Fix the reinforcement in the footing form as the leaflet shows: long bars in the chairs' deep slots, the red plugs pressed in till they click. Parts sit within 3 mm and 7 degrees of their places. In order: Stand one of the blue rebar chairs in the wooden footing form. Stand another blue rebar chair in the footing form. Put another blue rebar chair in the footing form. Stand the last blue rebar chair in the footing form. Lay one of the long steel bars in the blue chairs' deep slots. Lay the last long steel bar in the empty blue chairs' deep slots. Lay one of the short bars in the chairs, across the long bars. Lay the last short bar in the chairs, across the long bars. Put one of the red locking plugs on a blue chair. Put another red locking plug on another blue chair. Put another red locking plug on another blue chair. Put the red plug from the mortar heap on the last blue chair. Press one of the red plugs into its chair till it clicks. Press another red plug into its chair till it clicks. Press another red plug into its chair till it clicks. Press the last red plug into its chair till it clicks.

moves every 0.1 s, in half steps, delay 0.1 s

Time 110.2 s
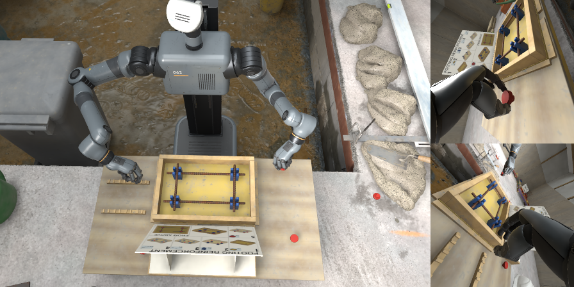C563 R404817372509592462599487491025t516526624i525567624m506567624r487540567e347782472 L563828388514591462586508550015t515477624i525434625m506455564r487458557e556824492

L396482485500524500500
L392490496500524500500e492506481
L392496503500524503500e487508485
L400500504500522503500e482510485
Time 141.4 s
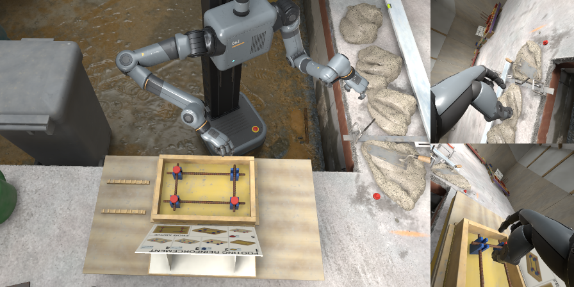C563 R497812397517593467580468450028t517515623i526577625m506544575r487540566e401764481 L654815468528593525421508561029t517485623i526423625m506457574r487460566e598827537

B554494421
B551494426
B548495432
B545495439
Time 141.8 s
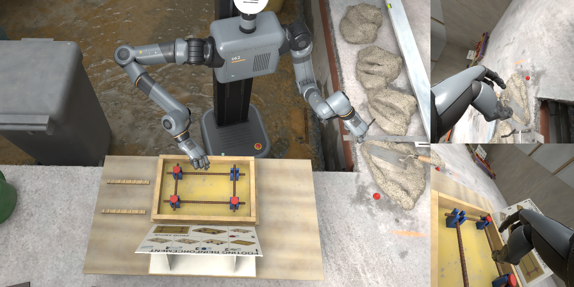C563 R472813384508593464565468432028t517515623i526577625m506544575r487540566e399764489 L642815414534593517439508579029t517485623i526423625m506457574r487460566e604827494

R501500502 B541496446
L501500502 B534496453
B528497463
R501496504 B523497472
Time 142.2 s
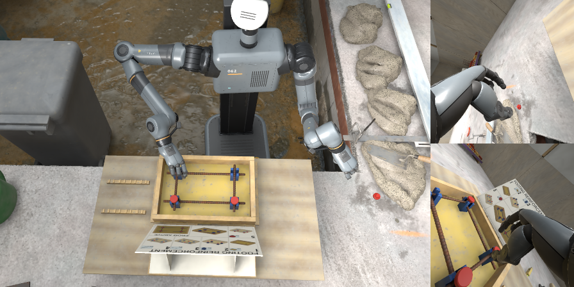C563 R451813377502593463552468421028t517515623i526577625m506544575r487540566e398765494 L624815376536593511454507588029t517485623i526423625m506457574r487460566e601827462

L502498503 B516498483
R504498499 L504500502 B508498493
R503498500
hold
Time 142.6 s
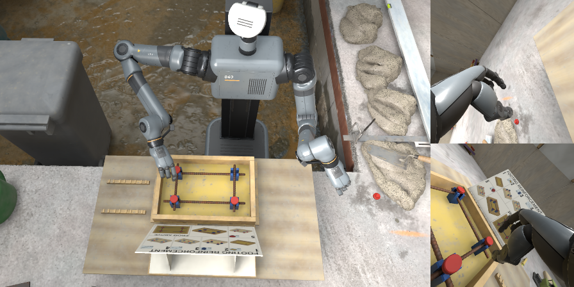C563 R443813374499593463546468418028t517515623i526577625m506544575r487540566e398765494 L615815362537593509460508591029t517485623i526423625m506457574r487460566e599827450

hold
hold
hold
hold
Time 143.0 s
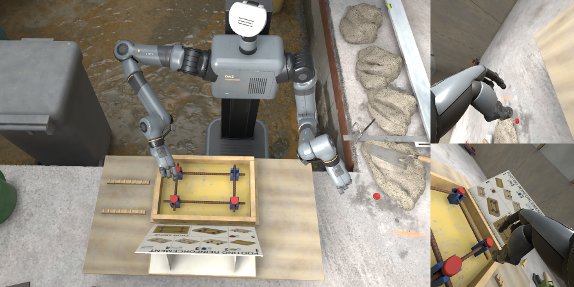C563 R444812375499593463547467418028t517515623i526577625m506544575r487540566e398765494 L616815364537593508460508591029t517485623i526423625m506457574r487460566e599827450

hold
hold
hold
hold
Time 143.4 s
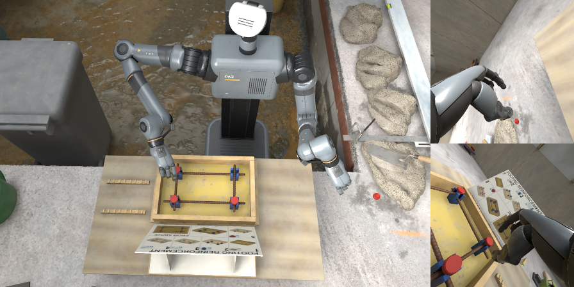C563 R444813375499593463546467418028t517515623i526577625m506544575r487540566e398765494 L616815363537593508460508591029t517485623i526423625m506457574r487460566e599827450

L512502504t500495500i499506500 B500500500
L529504506
L550508509t500495500
L568510513t501499500i500503499
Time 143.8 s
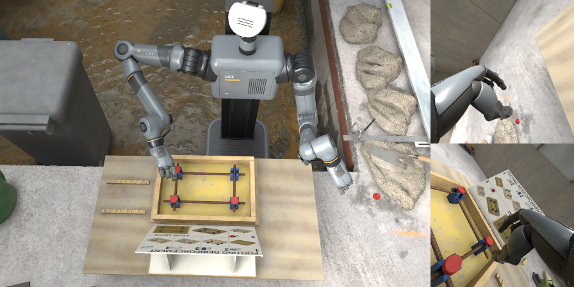C563 R443813375499593463546467418028t517515623i526577625m506544575r487540566e398765495 L618815364537593508460508591024t517482623i526427625m506457574r487460566e599827451

L588514517t501493499i500508498m500500499r500500499
L599516518t501500500i500501500m500500501r500500501
L605518521t500493499i499506499m500500499r500500499
L603520521500500497500t499501501i500495501m500500501r500500501
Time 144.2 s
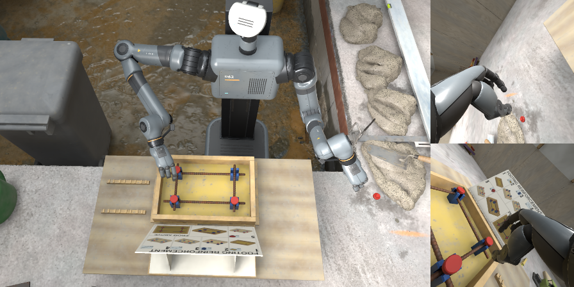C563 R443813375499593463546467418028t517515623i526577625m506544575r487540566e398765494 L636818367537593508460508591016t517477623i525433624m506457574r487460566e604827457

L601526519
L599534518501498494500
L596544518500498490500t500501500i500498500
L592552516501498487500
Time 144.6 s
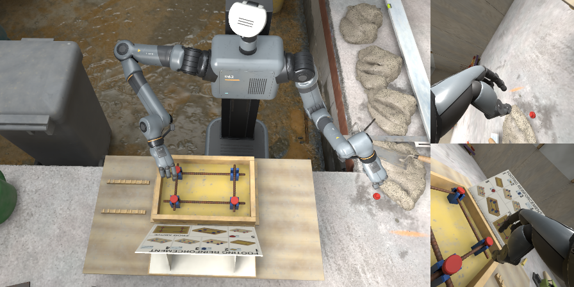C563 R444813375499593463546467418028t517515623i526577625m506544575r487540566e398765494 L659824371538592509460507591019t517478624i526429625m506457575r487460567e610825463

L584562514504498485500
L575572513505498482500
L569582510505496479500
L559590507505496477500
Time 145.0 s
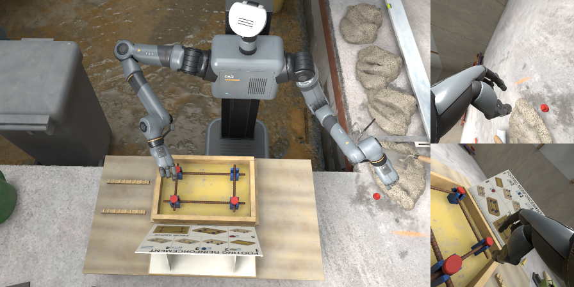C563 R444813375499593463546467418028t517515623i526577625m506544575r487540566e398765494 L678837375547587512459509591019t517478624i526429625m506457575r487460567e612824468

L548598505507496475500
L538604502506496474500e487506495
L530606501506494471500e482508485
L519606499506496471500e482508474
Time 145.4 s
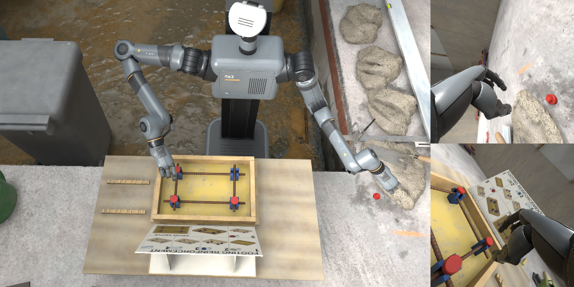C563 R444813375499593463546467418028t517515623i526577625m506544575r487540566e398765494 L690857377561577518458512590019t517478624i526429625m506457575r487460567e611825469

L509600496506498474500e487506468
L504586495505498477500e497500468
L501562494503498483500
L500538497502500489500
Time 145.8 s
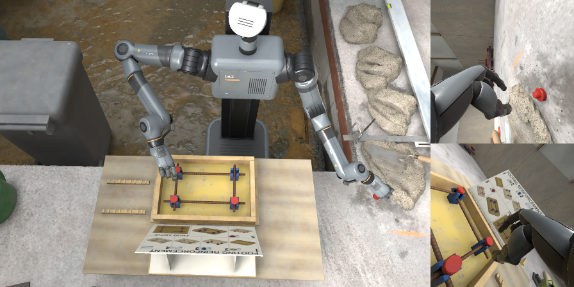C563 R444813375499593463546467418028t517515623i526577625m506544575r487540566e398765494 L694877377574563525457516589019t517478624i526429625m506457575r487460567e608826462

L502520499
L500508500
hold
hold
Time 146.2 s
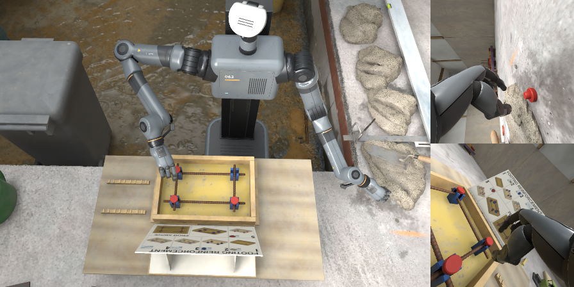C563 R444813375499593463546467418028t517515623i526577625m506544575r487540566e398765494 L694883377577559525458517589019t517478624i526429625m506457575r487460567e609825460

L500500500
hold
L500502500
L500508500
L500516500
L500526500
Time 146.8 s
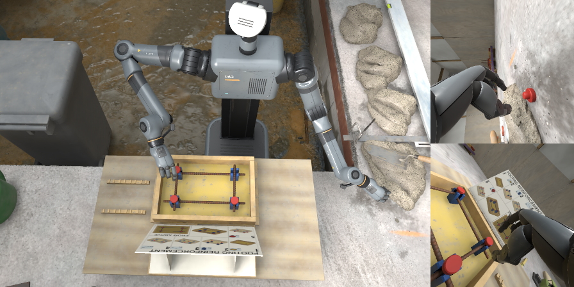C563 R444813375499593463546467418028t517515623i526577625m506544575r487540566e398765494 L694884377577559525458517589019t517478624i526429625m506457575r487460567e609825459

L498536501
L498538501
L499534498
L500528500
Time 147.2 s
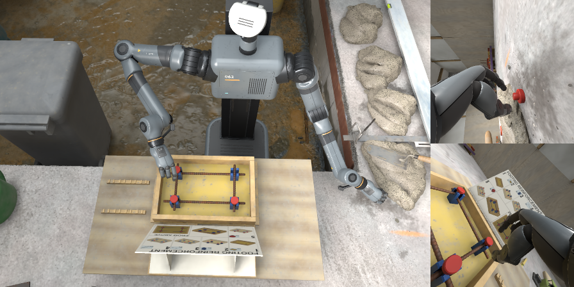C563 R444813375499593463546467418028t517515623i526577625m506544575r487540566e398765494 L694890377577559525458517589019t517478624i526429625m506457575r487460567e610824456

L500522500
L500512500
hold
hold
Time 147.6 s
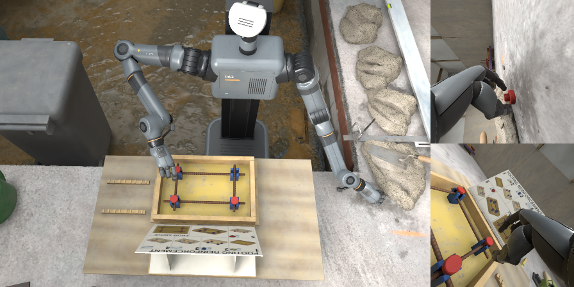C563 R444813375499593463546467418028t517515623i526577625m506544575r487540566e398765494 L694895377577559525458517589019t517478624i526429625m506457575r487460567e611823453

Lt500496500i500502500
Lt500494500i499504500
hold
Lt500495500i500504500
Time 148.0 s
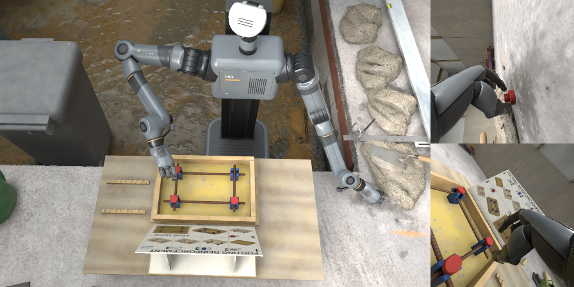C563 R444813375499593463546467418028t517515623i526577625m506544575r487540566e398765494 L694895377577559525458517589014t517474624i526431625m506457575r487460567e611823453

Lt500496500i500504500
Lt500496500i500504500
Lt500496500i500504500
Lt500495500i500504500
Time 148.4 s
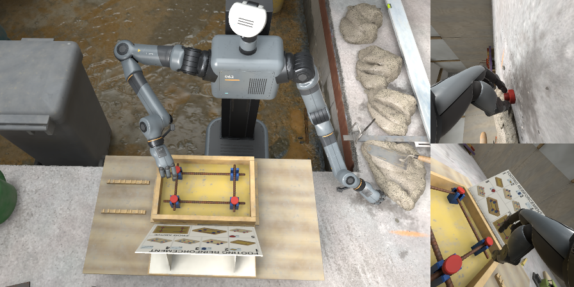C563 R444813375499593463546467418028t517515623i526577625m506544575r487540566e398765494 L694895377577559525458517589007t517470624i525436625m506457575r487460567e611823453

Lt500495500i500504500
Lt501497499i500503499
Lt501490496i499510496m500500498r500500498
Lt502483493i499517493m500500497r500500497
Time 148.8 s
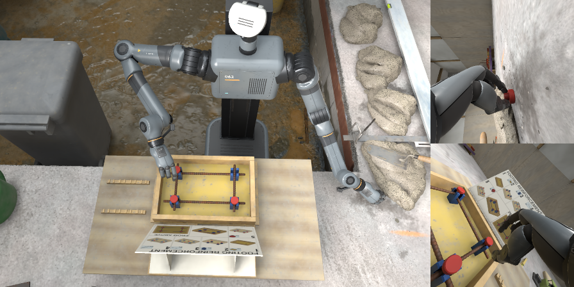C563 R444813375499593463546467418028t517515623i526577625m506544575r487540566e398765494 L694895377577559525458517589004t517467624i525437625m506457575r487460567e611823453

Lt502481493i498518493
Lm500500497r500500497
Lt505483494m500500497r500500497
Lm500500497r500500497
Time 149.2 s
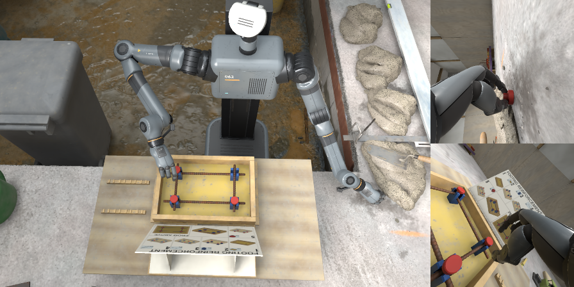C563 R444813375499593463546467418028t517515623i526577625m506544575r487540566e398765494 L694895377577559525458517589001t514465623i525439624m506456571r487460563e611823453

Lm500500497r500500497
hold
Lm500500497r500500497
hold
Lt506483494m500500497r500499498
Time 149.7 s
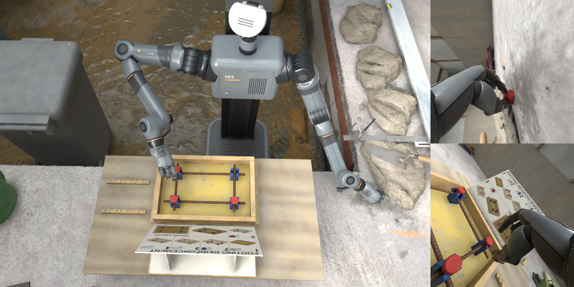C563 R444813375499593463546467418028t517515623i526577625m506544575r487540566e398765494 L694895377577559525458517589001t514465623i525439624m506456568r487460560e611823453

hold
hold
Lm500499498r500499499
L500498500
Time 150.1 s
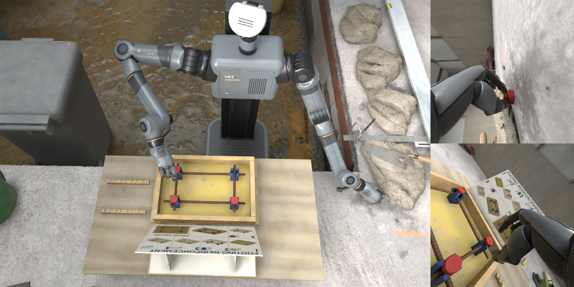C563 R444813375499593463546467418028t517515623i526577625m506544575r487540566e398765494 L694895377577559525458517589001t515466623i525439624m506456565r487459558e611823453

L500488500
L500474500
L498454501
L496436498500500503500
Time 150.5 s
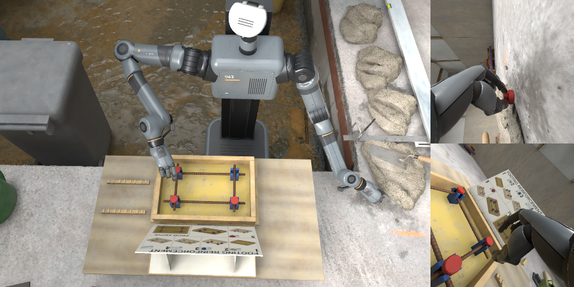C563 R444813375499593463546468418028t517515623i526577625m506544575r487540566e398765494 L694891377577559525458517589002t515466623i525439624m506455563r487458557e611824455

L487424492500500507500
L475416486499502513500
L466408480498504518500
L461404476499504523500t507483494r500499499
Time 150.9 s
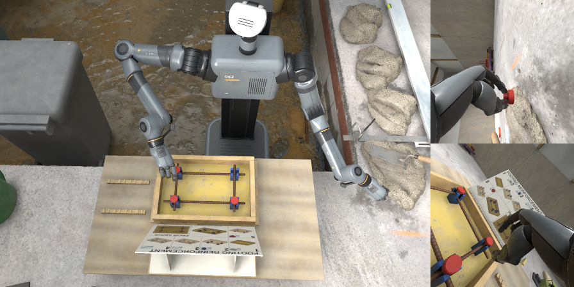C563 R444813375499593463546468418028t517515623i526577625m506544575r487540566e398765494 L690875374572565523458515590002t515466623i525439624m506455563r487458557e606826461

L457406474500506524500
L455404471501506526500
L449410473500506527500
L444414473499506530500
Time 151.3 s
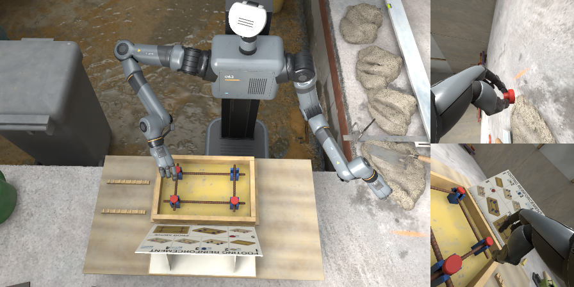C563 R444813375499593463546467418028t517515623i526577625m506544575r487540566e398765494 L680855369560578520460507591002t517466623i525439624m506455563r486457556e604827461

L436424475499506533500
L430436474500508534500
L427452476499508537500
L425462480499506537500
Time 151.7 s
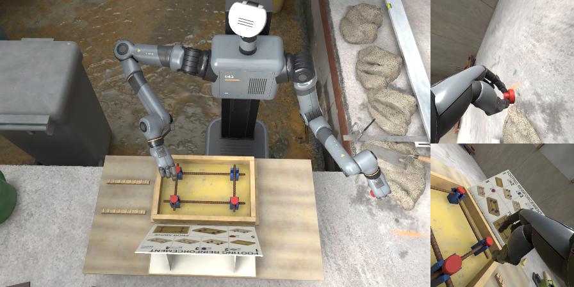C563 R444813375499593463546467418028t517515623i526577625m506544575r487540566e398765494 L665840363540590516465499594002t517466623i525439624m506455563r486457556e604826454

L423474481499506537500
L421482482498506536500
L421490485498506536500
L419496486499508537500
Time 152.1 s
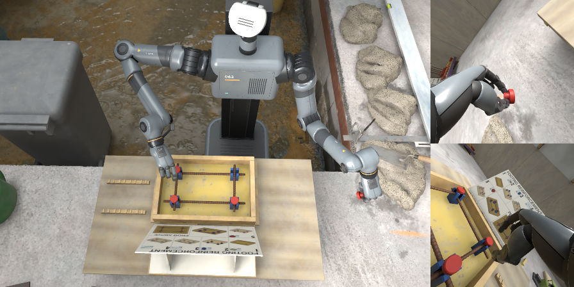C563 R444813375499593463546467418028t517515623i526577625m506544575r487540566e398765494 L647835359515598513471492595002t517466623i525439624m506455563r486457556e600826447

L418500484499508537500e486498488
L421500485498506536500e496500498
L422500487498506536500e501500502
L419500486498508538500e500502503
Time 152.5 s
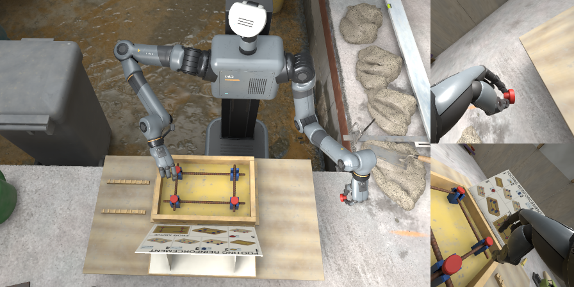C563 R444813375499593463546467418028t517515623i526577625m506544575r487540566e398765494 L629835356490599512479486597002t517466623i525439624m506455563r486457556e596826444

L419502486498508538500e505502507
L419502486498508536500e507502510
L419502486498508536500t504483494e500502507
L419502486497508537500e497502507
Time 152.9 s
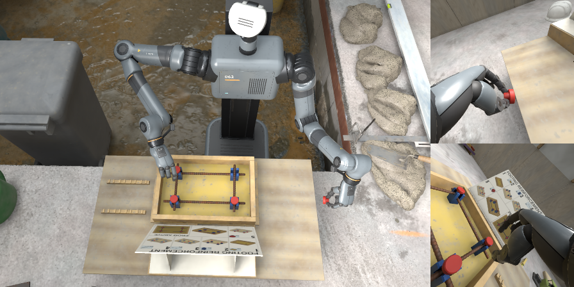C563 R444813375499593463546467418028t517515623i526577625m506544575r487540566e398765494 L610835353464593512489483598002t517466623i525439624m506455563r486457556e597826445

L419504486499508537500e499502508
L419504486499506537500e502502510
L419510486498506536500e494504509
L425518487497506534500e496506512
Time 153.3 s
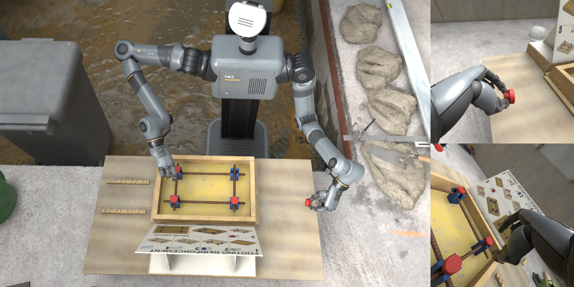C563 R444813375499593463546467418028t517515623i526577625m506544575r487540566e398765494 L591835349441580514499483599002t517466623i525439624m506455563r486457556e597827446

L441538490497506527500e493506515
L464556494498504518500e500504517
L482552495e513500518
L496536498e514500512
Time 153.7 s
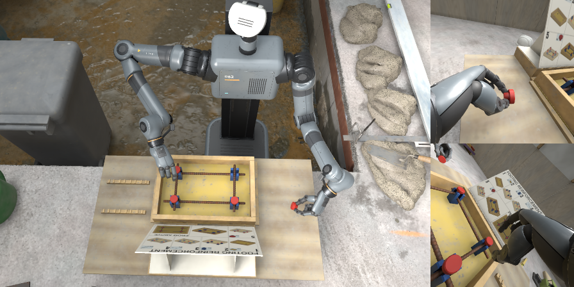C563 R443813375499593463546467418028t517515623i526577625m506544575r487540566e398765494 L579844348429568516507484599002t517466623i525439624m506455563r486457556e596828449

L501518502
L500508500
hold
L500500500
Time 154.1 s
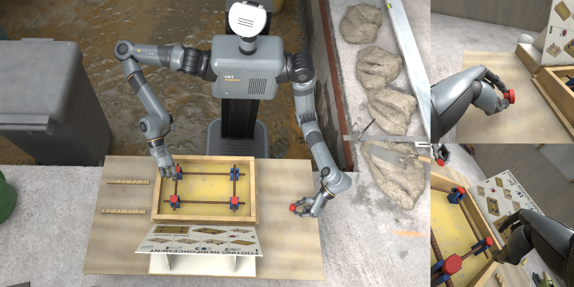C563 R443813375499593463546467418028t517515623i526577625m506544575r487540566e398765494 L579848347429568515506485599002t517466623i525439624m506455563r486457556e598828451

hold
hold
L500512500
L500524500
L500530500
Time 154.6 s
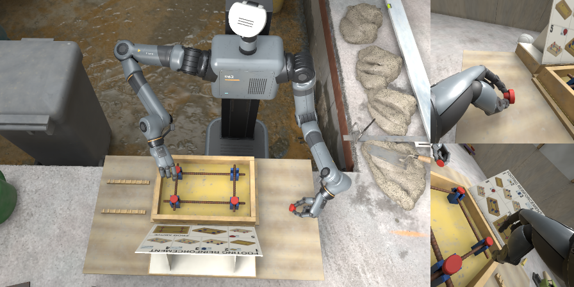C563 R443813375499593463546467418028t517515623i526577625m506544575r487540566e398765494 L579849348429568515506485599002t517466623i525439624m506455563r486457556e597828451

L500528500
L500524500
L501518502
hold
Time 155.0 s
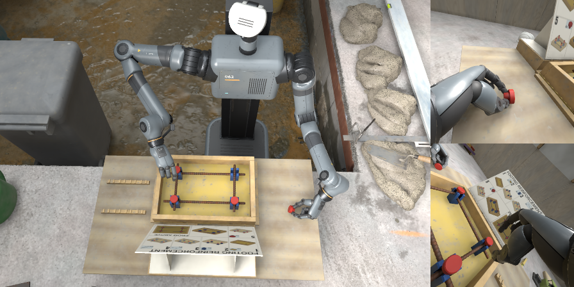C563 R444813375499593463546467418028t517515623i526577625m506544575r487540566e398765494 L579855347429568515506485599002t517466623i525439624m506455563r486457556e597828451

L500502500
hold
hold
Lt502491498i499509497
L502498499t500499500i500501500
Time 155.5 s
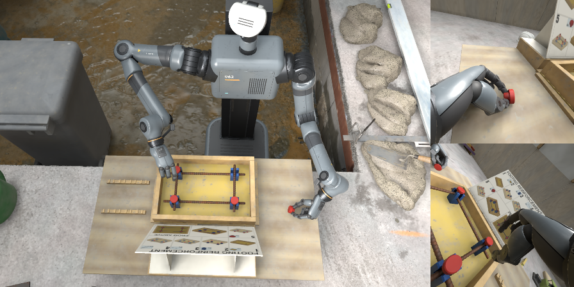C563 R444813375499593463546467418028t517515623i526577625m506544575r487540566e398765494 L579856348429568515506485599002t517466623i525439624m506455563r486457556e597828452

Lt500501500i500499500
L500498500t500501500i500498500
Lt500502500i500498500
Lt500502500i500498500
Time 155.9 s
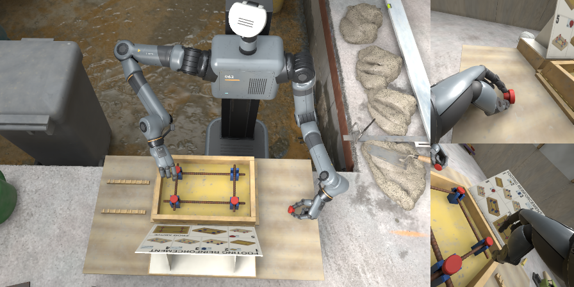C563 R444813375499593463546467418028t517515623i526577625m506544575r487540566e398765494 L579855347429568515506485599006t516468623i525436625m506455563r486457556e597828451

Lt501510500i501491500m500501504r500501504
Lt501515500i502486500m500500506r500503506
Lt501517500i502485500m500499507r500502507
Lt500512500m500500506r500501506
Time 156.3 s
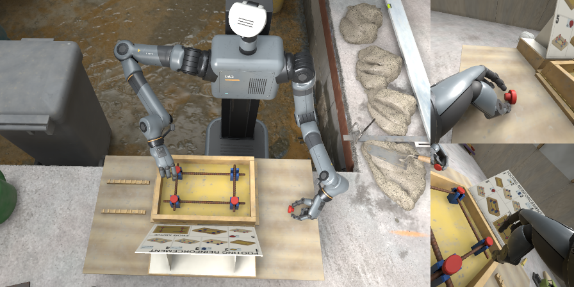C563 R444813375499593463546467418028t517515623i526577625m506544575r487540566e398765494 L579855347429568515506485599021t517479624i526426625m506456568r487459560e597828451

Lm500500505r500500505
Lm500501504
hold
L500498500t500501500
L500488500m500500501
